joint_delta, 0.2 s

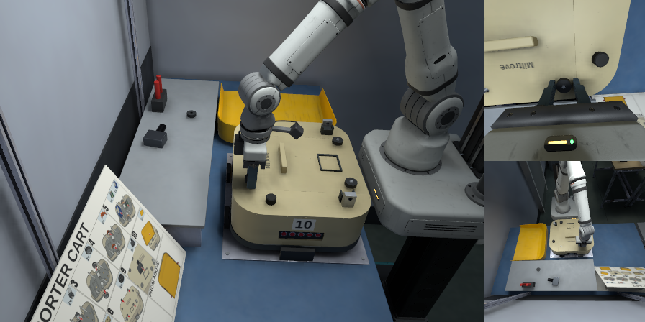R joints -20 24 114 0 42 20, 504 162 157, 0 0 -100, 0 100 0, 35. Torso joints 577. Base. Camera 554 857 769, -3 -78 -63, -100 -1 6

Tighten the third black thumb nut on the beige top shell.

R499500501498500192500 B500500500
